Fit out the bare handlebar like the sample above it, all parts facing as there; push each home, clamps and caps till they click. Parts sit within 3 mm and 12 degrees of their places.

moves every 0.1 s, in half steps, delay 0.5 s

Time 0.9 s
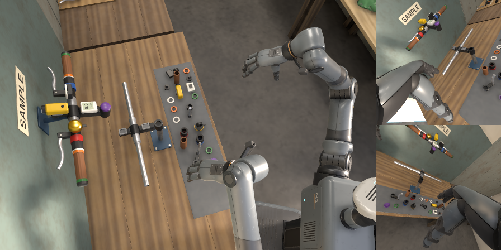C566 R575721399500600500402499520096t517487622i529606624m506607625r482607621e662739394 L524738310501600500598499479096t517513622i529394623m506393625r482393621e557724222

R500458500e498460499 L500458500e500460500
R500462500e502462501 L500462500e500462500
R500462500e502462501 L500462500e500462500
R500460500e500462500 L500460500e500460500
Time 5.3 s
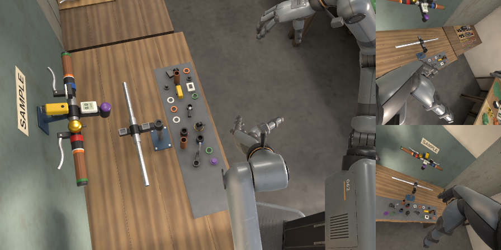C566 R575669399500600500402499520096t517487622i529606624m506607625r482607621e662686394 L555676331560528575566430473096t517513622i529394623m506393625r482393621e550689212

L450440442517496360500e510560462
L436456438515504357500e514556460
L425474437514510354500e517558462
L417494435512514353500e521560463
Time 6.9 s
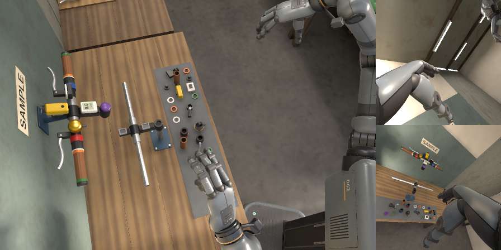C566 R575669398500600501402499520096t517487622i529606624m506607625r482607621e662686394 L510669293445531578502594465096t517513622i529394623m506393625r482393621e563730181

L500674452462478453500e527528481
L508692454464484459500e535540479
L520682456467488465500e539540481
L531660458471492470500e538536482
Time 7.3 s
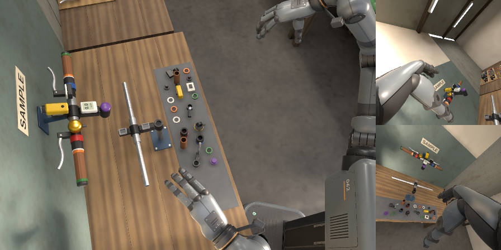C566 R575669399500600500402499520096t517487622i529606624m506607625r482607621e662686394 L504692286449565556545576453096t517513622i529394623m506393625r482393621e566729177

L539640460475494472500e537532484
L541622464477496475500e533526487
L539602467481496477500e529520489
L537584471483496481500e524518491
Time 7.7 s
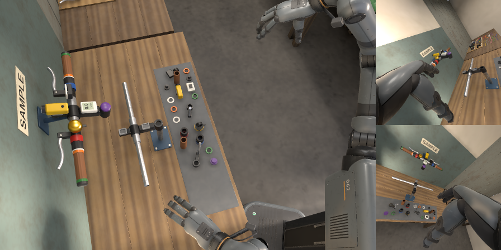C566 R575669399500600500402499520096t517487622i529606624m506607625r482607621e662686394 L506730275469590530572542446096t517513622i529394623m506393625r482393621e572735173

L534566476486498485500e520514493
L527550481489500487500e516510495
L520532489493500492500
L513520494496500495500
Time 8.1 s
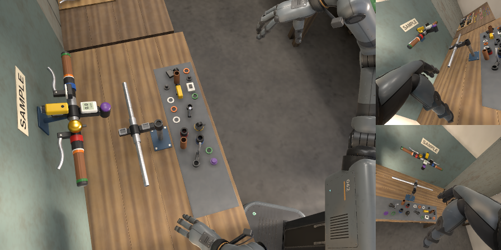C566 R575669399500600501402499520096t517487622i529606624m506607625r482607621e662686394 L515761265488599511581517444096t517513622i529394623m506393625r482393621e580742169

L505506496
hold
hold
hold
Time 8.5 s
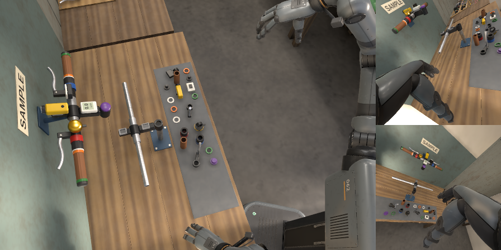C566 R575669399500600501402499520096t517487622i529606624m506607625r482607621e662686394 L523774260499600502583502444096t517513622i529394623m506393625r482393621e585745167

L500500500
R503496499503496502500
R507492499510492503500
R510486499516486504500
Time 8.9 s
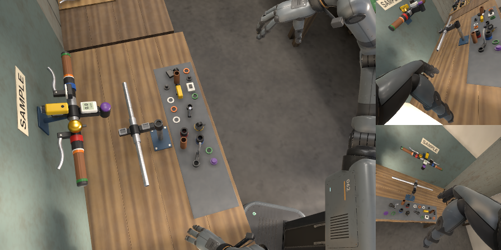C566 R575669399500600501402499520096t517487622i529606624m506607625r482607621e662686394 L524776259500600501583500444096t517513622i529394623m506393625r482393621e586746167

R514484499522482506500
R516486504527480506500e502518505
R511502518528484504500e500530509
R497536533521496503500e502546513
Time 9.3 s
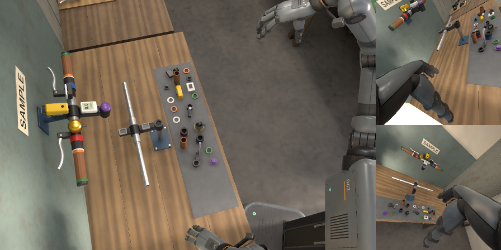C566 R575669399499600503402498518096t517487622i529606624m506607625r482607621e662686394 L524776259500600501583500444096t517513622i529394623m506393625r482393621e586746167

R482574543510510499500e506556513
R471602543498518496500e505562512
R461622536491520495500e499568511
R454636520488520493500e495572509
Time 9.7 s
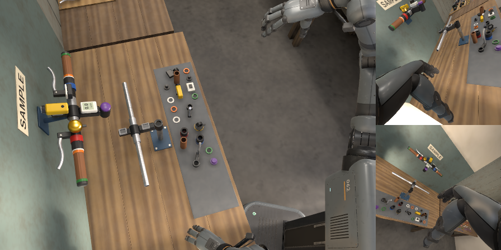C566 R578666400493598520400492504096t517487622i529606623m506607625r482607621e663689395 L524776259500600501583501444096t517513622i529394623m506393625r482393621e586746167

R452638500487518495500e490570506 Le501500498
R450636479486512497500e490572501
R451632461488508498500e485572498
R452620447488504500500e480568495
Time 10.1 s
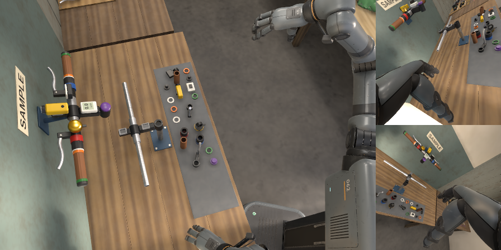C566 R574684409496597525401493512096t517487622i529606623m506607625r482607621e664700398 L524776259500600501583501444096t517513622i529394623m506393625r482393621e586746167

R454606435488500500500e481562494
R458590428488498500500e479554493
R464574426489496503500e480550491
R472558431491494504500e483542490
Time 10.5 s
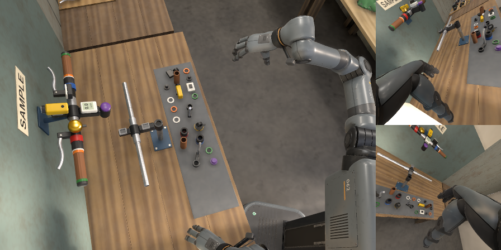C566 R563714408502599515403498524096t517487622i529606623m506607625r482607621e661716399 L524776259500600501583501444096t517513622i529394623m506393625r482393621e586746167

R480542442492494502500e486530492
R487530458494496503500e491522492
R493516475496498502500e496516495
R499506490
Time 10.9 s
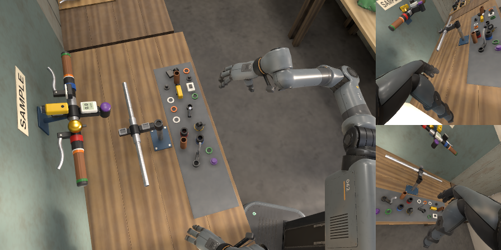C566 R554737393502600506403501524096t517487622i529606623m506607625r482607621e657729398 L524776259500600501583500444096t517513622i529394623m506393625r482393621e586746167

hold
hold
hold
B499500495
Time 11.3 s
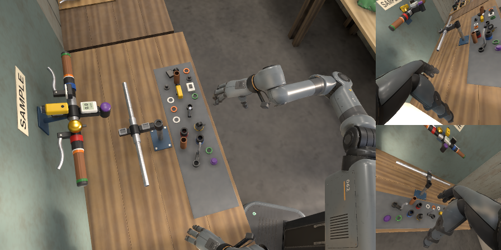C566 R549745381500600501402500521096t517487622i529606623m506607625r482607621e653736396 L524776259500600501583500444096t517513622i529394623m506393625r482393621e586746167

B498500486
B497500474
R503500502 L502498504 B496500463
R504500505 B494500453
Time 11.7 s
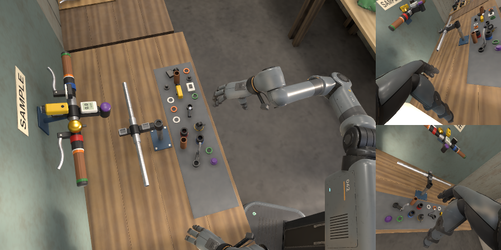C566 R549746381500600501402500521096t517487622i529606623m506607625r482607621e653737396 L524776259500600501583500444096t517513622i529394623m506393625r482393621e586746167

B493500445
L502500501 B492500438
R503500499 L502500501 B492501432
B491501427
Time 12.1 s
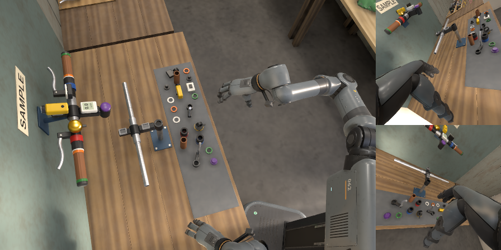C566 R556746386500600501403500526096t517487622i529606623m506607625r482607621e659737395 L524776266500600501580501440096t517513622i529394623m506393625r482393621e583746169

B491501424
B490501423
R503498499 B490501422
B490501423
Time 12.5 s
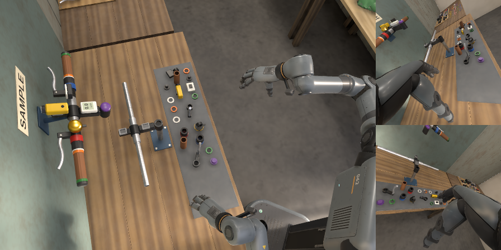C566 R581746400500600501409500542096t517487622i529606623m506607625r482607621e682737392 L529776288500600501568500427096t517513622i529394623m506393625r482393621e570746181

B491501426
B492501431
B492501437
R497500501 B493501444
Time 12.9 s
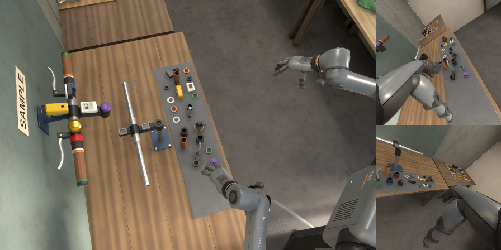C566 R618746413500600501422500562096t517487622i529606623m506607625r482607621e713737381 L541776315500600501549500413096t517513622i529394623m506393625r482393621e556746202

B494501453
R497500498 B495501462
L497500498 B497500472
B498500483
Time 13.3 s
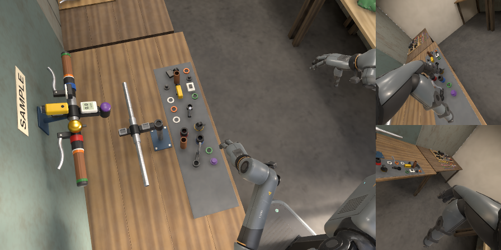C566 R655746415500600501437500578096t517487622i529606623m506607625r482607621e741737363 L558776338500600501528500404096t517513622i529394623m506393625r482393621e547746224

R495500502 B499500493
B503500498
L498500499 B509500500
B515500499
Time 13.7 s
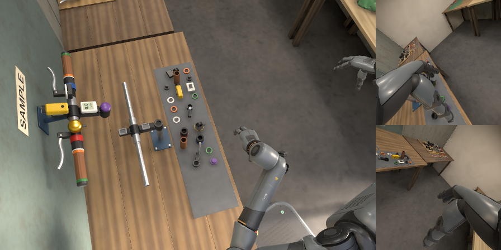C566 R677746413500600501449499586096t517487622i529606623m506607625r482607621e757737348 L571776350500600500515500401096t517513622i529394623m506393625r482393621e544746240

B522500497
B528500496
B534500495
B539500494
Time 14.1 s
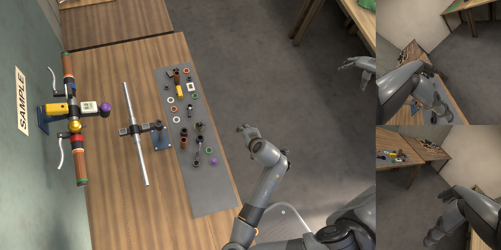C566 R680745413500600501451499587096t517487622i529606623m506607625r482607621e760737345 L572776352500600501513501401096t517513622i529394623m506393625r482393621e544746244

R499500502 B545500493
B550500494
B554500494
B558500494
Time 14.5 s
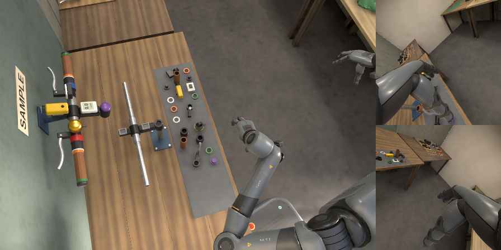C566 R675746422500600501451499587096t517487622i529606623m506607625r482607621e755737353 L567776361500600501513501401096t517513622i529394623m506393625r482393621e539746252

B562500494
B565500494
B567499493
B569499492
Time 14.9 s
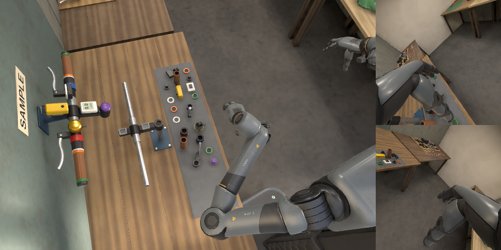C566 R667745440500600501452499588096t517487622i529606623m506607625r482607621e747737369 L558775381500600501511501401096t517513622i529394623m506393625r482393621e530746271

B570499494
L500500500 B571499495
B571499494
B569499495
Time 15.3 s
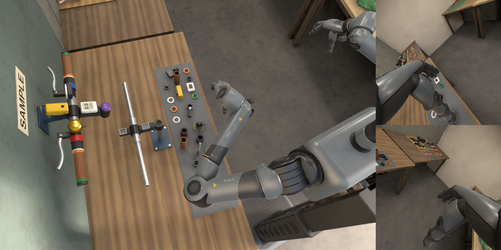C566 R656746465500600501453499589096t517487622i529606623m506607625r482607621e735737391 L546776407501600501509501400096t517513622i529394623m506393625r482393621e516746296

B568500496
B567500495
B565499494
B561499493
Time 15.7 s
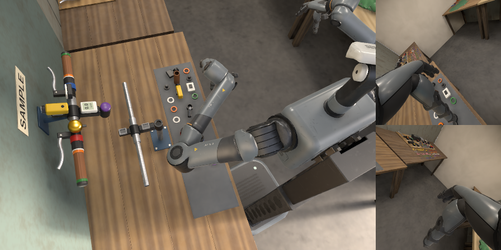C566 R646746492500600501456500590096t517487622i529606623m506607625r482607621e723737417 L534776437501600501507501400096t517513622i529394623m506393625r482393621e502746327

B558500496
B554500498
B549500496
B544500495
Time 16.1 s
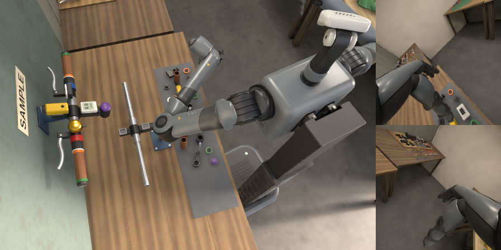C566 R635746519501600501457500590096t517487622i529606623m506607625r482607621e711737443 L523776466501600500506500400096t517513622i529394623m506393625r482393621e488746356

B539500496
B533500497
B527500497
B521500498
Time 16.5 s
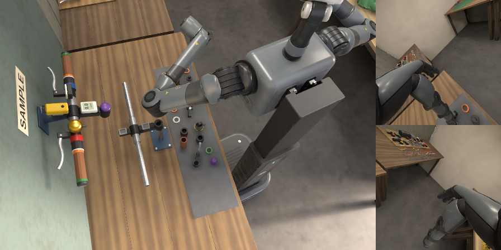C566 R626746542501600500458500591096t517487622i529606623m506607625r482607621e701737465 L513776490501600500504500400096t517513622i529394623m506393625r482393621e477746382

B515500498
B509500499
B503500501
B500500506
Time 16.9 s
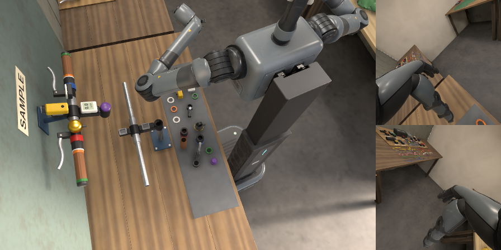C566 R621746557501600500459500591096t517487622i529606623m506607625r482607621e694737480 L508776506501600500503500400096t517513622i529394623m506393625r482393621e470746399

B499500514
B499500523
R496500500 B500500530
R495500502 L496502500 B500500536
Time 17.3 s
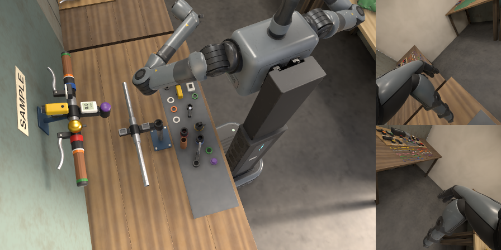C566 R619746562501600500460500592096t517487622i529606623m506607625r482607621e692737485 L506776512501600500502500400096t517513622i529394623m506393625r482393621e467746407

B499500542
B499500548
B499500553
R499498497 B499500558
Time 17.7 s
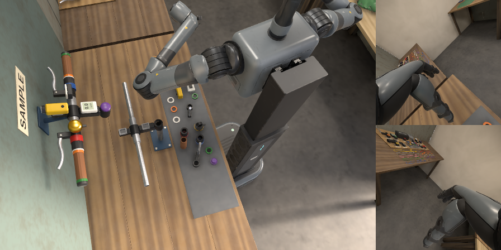C566 R613746562500600501456499590096t517487622i529606623m506607625r482607621e689737489 L502776507500600501507500400096t517513622i529394623m506393625r482393621e467746402

L498500499 B499500563
R497500501 B499500569
L498500499500498500500 B499500573
B499500576
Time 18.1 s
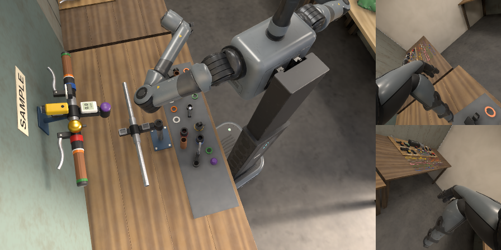C566 R592746564500600501444500583096t517487622i529606623m506607625r482607621e679737501 L489776494500600501520500402096t517513622i529394623m506393625r482393621e469746387

B499500578
B498500580
R499500497 L501500498 B498500582
B499500584
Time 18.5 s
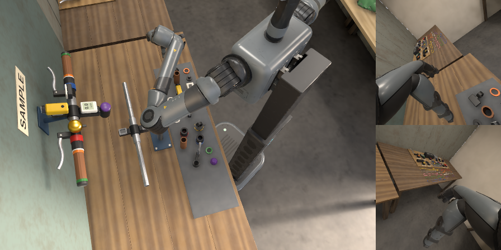C566 R562746561500600501429500570096t517487622i529606623m506607625r482607621e660737516 L475776472500600501540500408096t517513622i529394623m506393625r482393621e477746364

R501498498500498500500 B499500584
B498500582
R500500500 B498500581
B499500579
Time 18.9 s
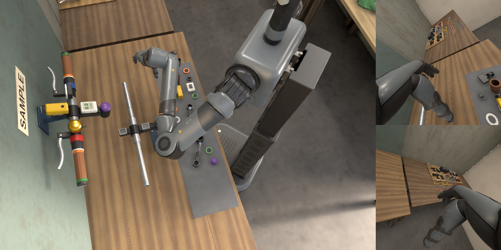C566 R527746550500600501414500551096t517487622i529606623m506607625r482607621e634737529 L464776442500600501561500421096t517513622i529394623m506393625r482393621e491746338

B499500576
B499500573
B499500569
R502500501 B499500565
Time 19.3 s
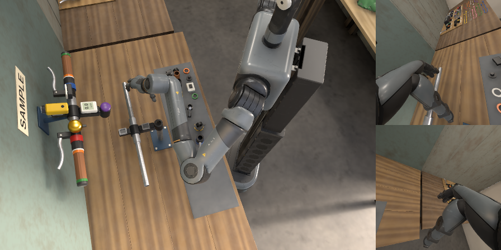C566 R494746528500600501404500527096t517487622i529606623m506607625r482607621e603737536 L461776409500600501579500439096t517513622i529394623m506393625r482393621e514746315

B499500560
B499500554
L501500503 B499500547
R501500503 B499500541
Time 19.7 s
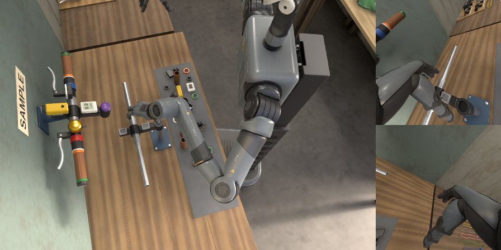C566 R470746503500600501400500504096t517487622i529606623m506607625r482607621e574737535 L465776379500600501591500459096t517513622i529394623m506393625r482393621e539746299

B499500535
L499498502 B499500528
R501500503500502500500 B500500521
B500500513
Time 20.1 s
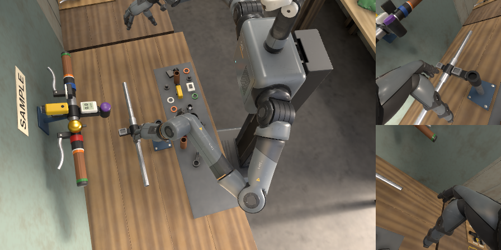C566 R456746480500600501401500486096t517487622i529606623m506607625r482607621e551737530 L473776357500600501597501475096t517513622i529394623m506393625r482393621e561746291

R501500503 L499500502500502500500 B500500506
hold
hold
hold
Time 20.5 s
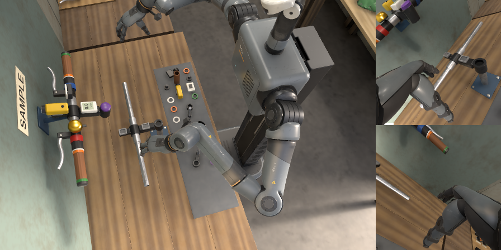C566 R450746466500600501403500476096t517487622i529606623m506607625r482607621e539737524 L479776346500600501599501485096t517513622i529394623m506393625r482393621e574746289

L500500500
hold
hold
hold
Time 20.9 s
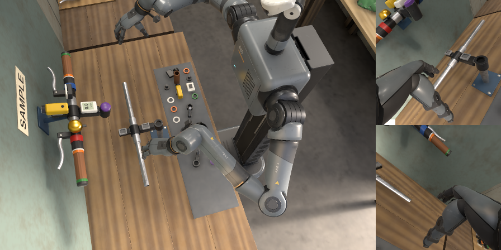C566 R449746464500600501403500475096t517487622i529606623m506607625r482607621e536737523 L480776344500600501599501486096t517513622i529394623m506393625r482393621e577746288

Rr500497501
Rr502477499
Rr505443481
Rr505439456
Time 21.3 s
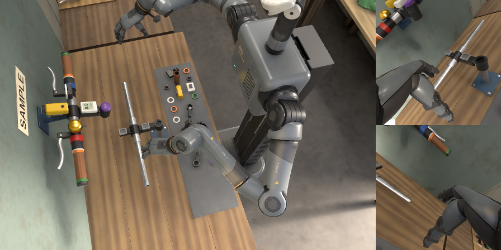C566 R449746464500600501403500475096t517487622i529606623m506607625r482607621e536737523 L480776344500600501599501486096t517513622i529394623m506393625r482393621e577746288

Rr503459450
hold
hold
Rr500500494
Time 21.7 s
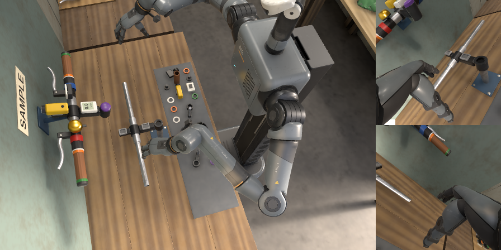C566 R449746464500600501403500475096t517487622i529606623m506607625r483593622e536737523 L480776344500600501599501486096t517513622i529394623m506393625r482393621e577746288

R502502501t500504501i500497501m500496500r500501496
R505512503498498499500t500509502i499491501m500491500
R512528507498496496500t500502501i500497501m500499500
R521548512496492495500t500521504i499489502m500489501r500500498
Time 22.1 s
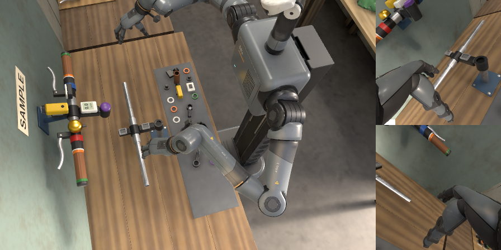C566 R449746464500600501403500475096t517487622i529606623m506607625r487539571e536737523 L480776344500600501599501486096t517513622i529394623m506393625r482393621e577746288

R528566516494490494500t500504500i500498500m500497500r500500501
R535580520491488492500t500504500i500497500m500496500r500500501
R538588522490488490500i500500499m500499499r500500501
R541588521492490491500t500516501i500492501m500489499r500500498
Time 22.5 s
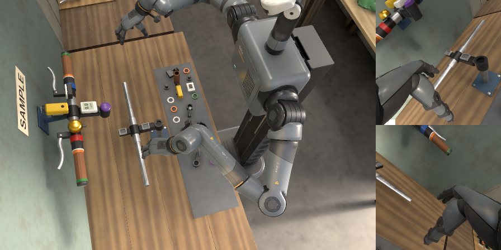C566 R450748465500600500403500474091t517493623i528600625m506601625r487540567e537738523 L480776344500600501599501486096t517513622i529394623m506393625r482393621e577746288

R541586521491492492500t500498500i500502500m500500499r500500499
R544584520488492493500t500497499i500501499m500501500
R544584520488490493500r500500501
R543582522490492494500
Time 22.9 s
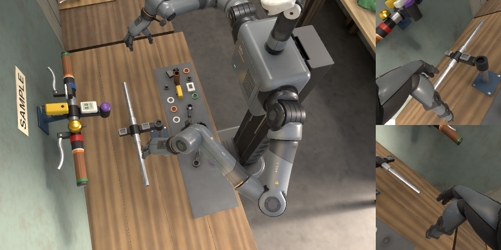C566 R457763468506600494406504466080t517500624i528596625m506597625r487540567e548745523 L480776344500600501599501486096t517513622i529394623m506393625r482393621e577746288

R544582523490492494500
R544584523487492495500
R546584524484494496500
R548584525484494496500
